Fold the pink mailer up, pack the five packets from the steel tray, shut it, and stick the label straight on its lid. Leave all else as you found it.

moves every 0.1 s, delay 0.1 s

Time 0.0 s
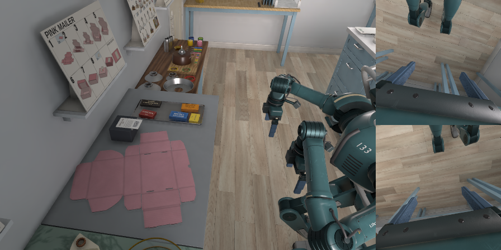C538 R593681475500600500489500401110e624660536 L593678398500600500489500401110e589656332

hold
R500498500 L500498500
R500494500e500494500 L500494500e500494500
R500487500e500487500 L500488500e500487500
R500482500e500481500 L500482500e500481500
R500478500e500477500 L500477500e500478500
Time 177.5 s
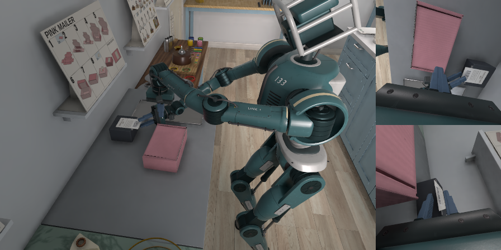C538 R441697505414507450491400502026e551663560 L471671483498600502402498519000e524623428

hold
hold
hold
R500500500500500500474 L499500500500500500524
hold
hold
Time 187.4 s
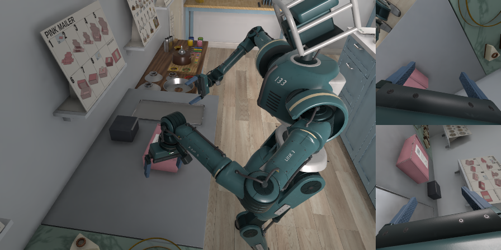C538 R502676539426513434483402499110e597621596 L478670401480598504414484452110e543631350

done
